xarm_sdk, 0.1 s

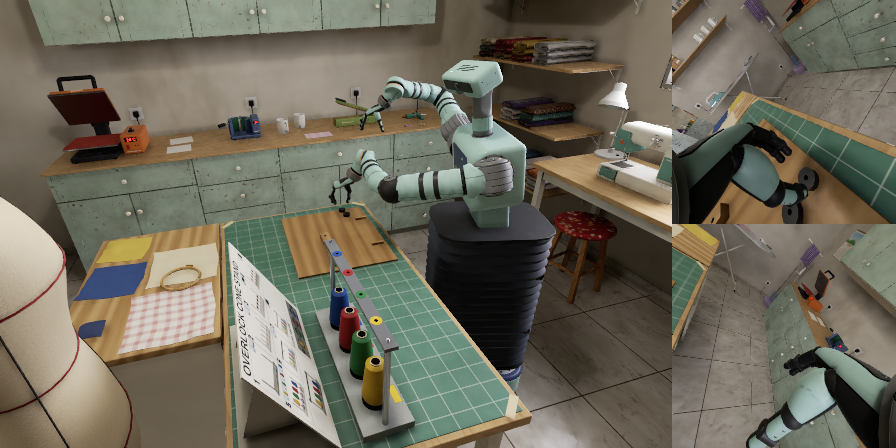R 400 -400 1141, 0 0 -100, 91 -42 0, 81, tips 13 -10 103, 18 89 104, 3 90 105. L 539 -132 919, 0 0 -100, -100 -7 -1, 38, tips 13 -14 104, 20 -64 105, 5 -65 105. Base. Camera 488 1316 1607, 5 -88 -48, -100 -3 -4
right.set_servo_cartesian([399.8, -400.2, 1141.1, -180.0, 0.2, 65.1])
right.set_gripper_position(850)
right.move_thumb(12.6, -10.3, 103.3)
right.move_index(17.8, 89.0, 104.3)
right.move_middle(3.4, 89.6, 105.3)
left.set_servo_cartesian([539.4, -131.7, 919.1, -179.7, 0.3, -86.2])
left.set_gripper_position(402)
left.move_thumb(12.8, -13.8, 104.5)
left.move_index(20.1, -64.4, 105.2)
left.move_middle(5.4, -64.7, 105.2)
base.move(0.0, 0.0, 0.0)

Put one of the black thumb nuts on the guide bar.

right.set_servo_cartesian([399.8, -400.0, 1141.2, -180.0, 0.3, 65.1])
left.set_servo_cartesian([539.4, -132.1, 917.8, -179.7, 0.3, -86.2])
left.set_gripper_position(405)
left.move_thumb(12.9, -14.1, 104.5)
left.move_middle(5.4, -63.9, 105.2)
base.move(-0.1, -0.1, 0.0)
